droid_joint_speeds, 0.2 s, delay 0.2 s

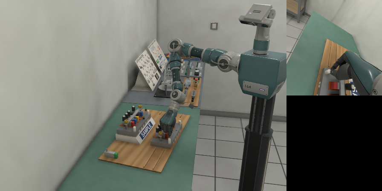R joints -1 97 -49 126 7 -28 86, 351 -344 96, -1 0 -100, 100 7 -1, 0, tips 14 41 124, 17 50 125, 6 44 68, -10 41 60, -22 40 55. Torso joints 842. Base. Camera 1581 572 959, -69 -62 -38, -67 74 -1

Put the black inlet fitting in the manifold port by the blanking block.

[0.00, 0.00, 0.00, 0.00, 0.00, 0.00, 0.00, 0.23, 0.003, -0.151, -0.008, 0.015, 0.194, -0.024, 0.004, 0.235, 0.180, 0.000, 0.000, 0.015, 0.001, 0.000, 0.008, 0.000, 0.000, 0.000, 0.00]
